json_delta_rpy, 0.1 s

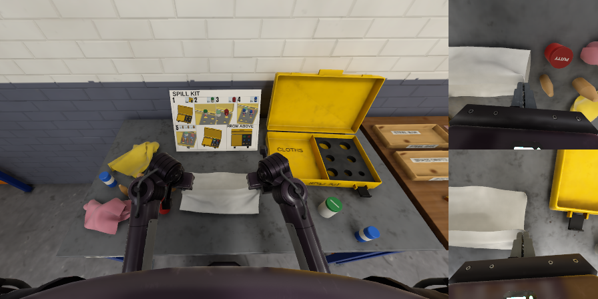R 428 -133 110, 21 1 -98, 14 -99 2, 2. L 426 159 109, 20 0 -98, 12 99 2, 2. Base. Head 0 52. Camera 129 0 716, 62 0 -78, 0 -100 0

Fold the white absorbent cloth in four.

{"right": {"position": {"x": 12.0, "y": -0.2, "z": -6.7}, "rotation": {"roll": 0.1, "pitch": 1.3, "yaw": -1.1}, "grip": 0.03}, "left": {"position": {"x": 12.4, "y": -0.3, "z": -6.9}, "rotation": {"roll": -0.3, "pitch": 1.2, "yaw": 0.8}, "grip": 0.04}}
